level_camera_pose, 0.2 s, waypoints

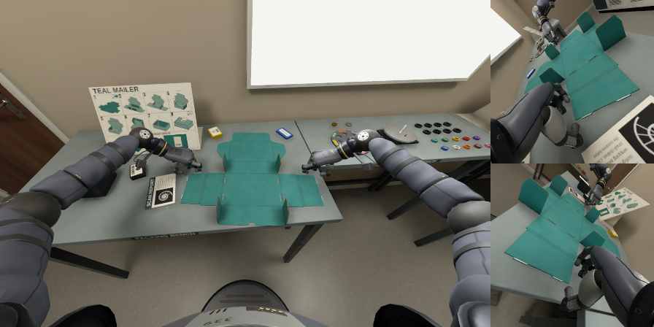R 286 542 425, -9 100 1, -99 -9 11, 30, tips 16 16 107, 16 78 108, 6 43 74, -10 40 66, -21 39 60. L -233 542 435, 9 100 1, -99 9 -7, 30, tips 16 -16 107, 16 -78 108, 6 -43 74, -10 -40 66, -21 -39 60. Base. Head 0 48. Camera 1410, 0 74 67, 100 0 0
R572636356491600501401491511030t500500500i500500500m500500500r500500500l500500500 L442635359509600501401509493030t500500500i500500500m500500500r500500500l500500500 B500500500 E500500

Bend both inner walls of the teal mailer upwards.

R572639356491600501401491511030l500500501 L442639359509600501401509493030i500500499
